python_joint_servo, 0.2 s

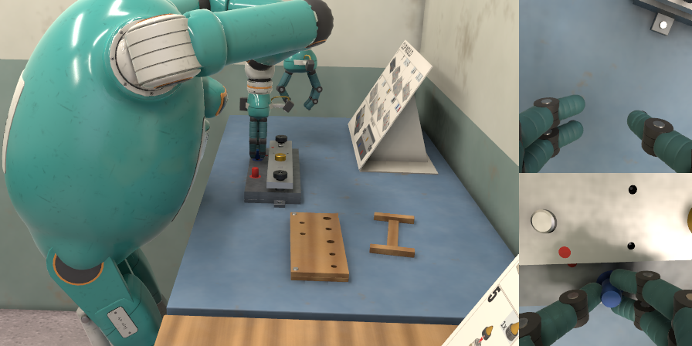R joints 120 2 -95 82 -78 69 25, 307 192 46, -2 -2 -100, -22 -97 2, 4, tips 0 -10 145, 12 12 145, -12 11 146. L joints 69 85 -49 107 -88 89 -139, 455 358 119, 0 0 -100, -100 -2 0, 34, tips 0 26 145, 12 -24 146, -12 -25 146. Torso joints 446. Base. Camera -16 -1275 533, 21 92 -34, 98 -21 2
right.servo_j([2.087, 0.027, -1.650, 1.434, -1.364, 1.198, 0.432])
right.gripper.move(0.004)
right.move_thumb(0.000, -0.010, 0.145)
right.move_index(0.012, 0.012, 0.145)
right.move_middle(-0.012, 0.011, 0.146)
left.servo_j([1.210, 1.477, -0.858, 1.863, -1.541, 1.553, -2.435])
left.gripper.move(0.034)
left.move_thumb(0.000, 0.026, 0.145)
left.move_index(0.012, -0.024, 0.146)
left.move_middle(-0.012, -0.025, 0.146)
torso.move(0.446)
base.move(0.000, 0.000, 0.000)

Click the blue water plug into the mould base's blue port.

right.servo_j([2.075, 0.019, -1.665, 1.431, -1.375, 1.187, 0.435])
right.gripper.move(0.000)
right.move_thumb(0.000, 0.002, 0.139)
right.move_index(0.012, 0.003, 0.142)
right.move_middle(-0.012, 0.001, 0.142)
left.servo_j([1.211, 1.478, -0.857, 1.861, -1.540, 1.554, -2.436])
left.move_thumb(0.000, 0.026, 0.144)
left.move_index(0.012, -0.025, 0.146)
